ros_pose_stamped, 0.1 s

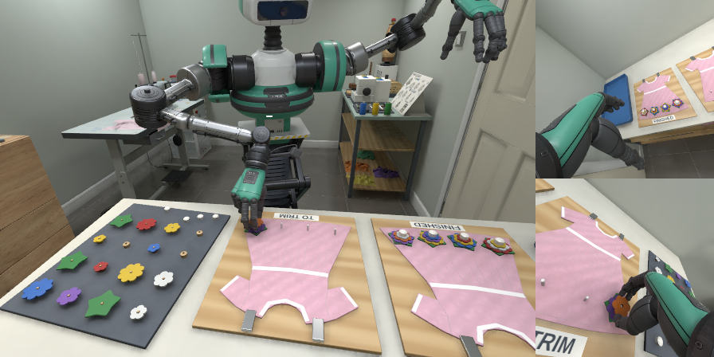R 492 -122 840, 2 -1 -100, 89 -45 3, 33, tips 15 23 124, 24 70 126, 6 70 125, -10 43 56, -22 42 51. L 446 396 1221, 0 0 -100, -100 0 0, 96, tips 15 12 123, 21 -106 124, 4 -106 125, -13 -107 122, -28 -104 102. Base. Camera 1083 -152 1264, -89 10 -45, 13 99 -3
right_pose: {position: {x: 0.4918, y: -0.1219, z: 0.8399}, orientation: {x: 0.851, y: 0.525, z: 0.008, w: 0.010}}
right_gripper: {position: 0.0327}
right_thumb: {thumb_x: 0.0151, thumb_y: 0.0225, thumb_z: 0.1242}
right_index: {index_x: 0.0240, index_y: 0.0701, index_z: 0.1257}
right_middle: {middle_x: 0.0063, middle_y: 0.0703, middle_z: 0.1251}
right_ring: {ring_x: -0.0098, ring_y: 0.0434, ring_z: 0.0557}
right_little: {little_x: -0.0220, little_y: 0.0419, little_z: 0.0510}
left_pose: {position: {x: 0.4463, y: 0.3959, z: 1.2205}, orientation: {x: -0.706, y: 0.708, z: -0.001, w: 0.000}}
left_gripper: {position: 0.0960}
left_thumb: {thumb_x: 0.0150, thumb_y: 0.0120, thumb_z: 0.1231}
left_index: {index_x: 0.0211, index_y: -0.1057, index_z: 0.1242}
left_middle: {middle_x: 0.0040, middle_y: -0.1062, middle_z: 0.1253}
left_ring: {ring_x: -0.0125, ring_y: -0.1069, ring_z: 0.1215}
left_little: {little_x: -0.0282, little_y: -0.1044, little_z: 0.1022}
base: {forward: 0.0000, left: 0.0000, turn_left: 0.000}

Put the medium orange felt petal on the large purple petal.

right_pose: {position: {x: 0.4924, y: -0.1241, z: 0.8365}, orientation: {x: 0.851, y: 0.525, z: 0.008, w: 0.010}}
right_gripper: {position: 0.0177}
right_thumb: {thumb_x: 0.0160, thumb_y: 0.0333, thumb_z: 0.1221}
right_index: {index_x: 0.0230, index_y: 0.0635, index_z: 0.1244}
right_middle: {middle_x: 0.0063, middle_y: 0.0648, middle_z: 0.1234}
right_ring: {ring_x: -0.0099, ring_y: 0.0437, ring_z: 0.0554}
right_little: {little_x: -0.0216, little_y: 0.0419, little_z: 0.0512}
left_pose: {position: {x: 0.4463, y: 0.3958, z: 1.2205}, orientation: {x: -0.707, y: 0.708, z: -0.001, w: 0.000}}
